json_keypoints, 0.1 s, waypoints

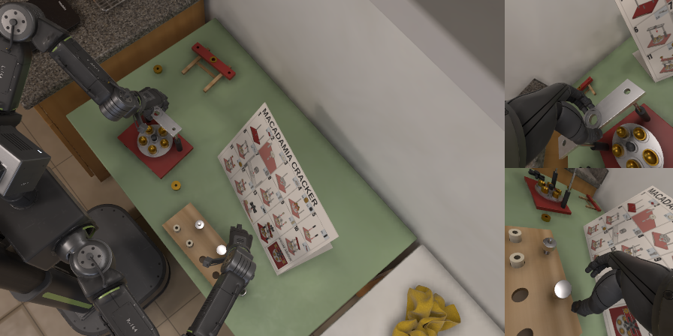R 374 -373 89, -11 5 -99, 79 61 -5, 54, tips 13 6 105, 20 73 105, 5 72 105, -9 34 56, -18 33 50. L 458 50 183, 0 0 -100, -100 -8 0, 31, tips 11 -14 104, 20 -58 105, 5 -58 105, -8 -36 47, -18 -35 43. Base. Camera 186 -569 1550, 25 21 -94, 74 -67 4
{"right": {"points": [386.8, -378.7, 207.7, 344.7, -395.1, 90.5, 403.3, -350.0, 86.6], "thumb": [13.0, 5.9, 104.7], "index": [20.1, 72.6, 105.3], "middle": [5.0, 72.5, 105.2], "ring": [-8.5, 34.1, 55.5], "little": [-18.2, 32.7, 50.1]}, "left": {"points": [458.3, 50.0, 302.7, 432.9, 48.3, 182.8, 483.5, 52.2, 182.7], "thumb": [11.3, -14.4, 104.4], "index": [19.8, -57.8, 105.4], "middle": [5.2, -58.0, 105.1], "ring": [-8.2, -35.9, 47.3], "little": [-18.4, -35.4, 42.9]}, "base": [0.0, 0.0, 0.000]}

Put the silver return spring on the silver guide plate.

{"right": {"points": [345.7, -438.4, 193.4, 308.2, -455.7, 74.8, 370.4, -415.4, 72.4], "thumb": [13.1, 5.3, 104.7], "index": [20.2, 72.8, 105.7], "middle": [5.0, 72.7, 105.2], "ring": [-8.5, 34.1, 54.9], "little": [-18.0, 32.6, 50.1]}, "left": {"points": [458.0, 49.5, 303.1, 440.1, 48.5, 183.1, 476.3, 51.4, 183.2], "thumb": [14.2, -33.4, 100.4], "index": [19.0, -46.3, 102.5], "middle": [4.5, -49.6, 102.7], "ring": [-8.3, -35.1, 48.0], "little": [-17.8, -34.5, 42.8]}, "base": [-0.2, 0.0, 0.001]}
